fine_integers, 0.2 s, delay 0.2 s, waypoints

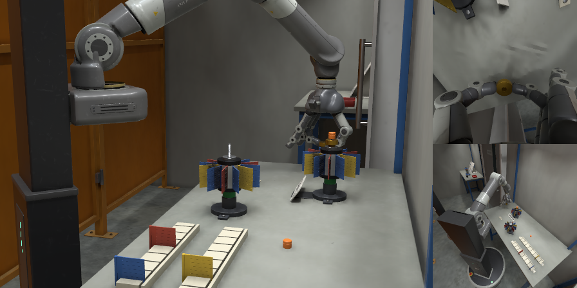R 713 -111 957, 1 0 -100, -42 91 0, 26, tips 0 -27 157, 30 102 174, 0 22 159, -30 102 174. Base. Camera -358 -1433 1296, 46 87 -20, 88 -47 0
71342,-11137,95661,-6680,30592,-40,2574,0,-2686,15718,3034,10237,17374,0,2218,15905,-3034,10195,17399,0,0,0

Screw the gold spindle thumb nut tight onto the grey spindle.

66644,-12953,97148,-7040,30621,5,1139,0,-1645,15285,3034,10816,16950,0,586,15137,-3034,10779,16964,21,0,7
